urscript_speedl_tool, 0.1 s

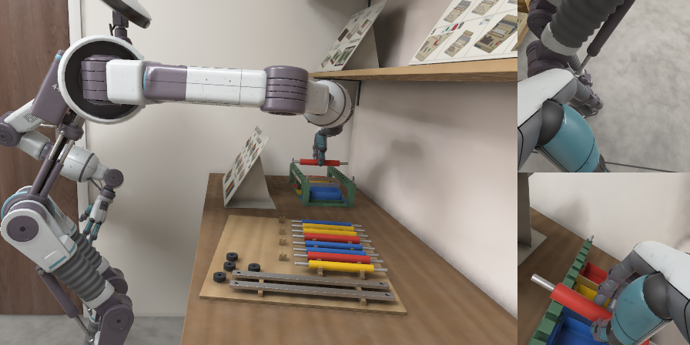R 259 288 1515, -1 99 12, -2 -12 99, 18, tips 21 39 153, 33 77 155, 9 77 154. L -711 661 1561, -62 78 8, -40 -40 83, 119, tips 21 14 152, 30 -130 154, 6 -130 154. Base. Camera 1280, 1 23 97, 100 -6 0

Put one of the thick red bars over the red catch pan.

speedl(in_tool([-0.027, 0.238, 0.031, 0.00, 0.00, 0.00]), a=5) # right
rq_move(249) # right
set_thumb([0.000, 0.000, 0.000]) # right
set_index([0.000, 0.000, 0.000]) # right
set_middle([0.000, 0.000, 0.000]) # right
speedl(in_tool([0.000, 0.000, 0.000, 0.00, 0.00, 0.00]), a=5) # left
rq_move(0) # left
set_thumb([0.000, 0.000, 0.000]) # left
set_index([0.000, 0.000, 0.000]) # left
set_middle([0.000, 0.000, 0.000]) # left
set_base([0.000, 0.000, 0.00])
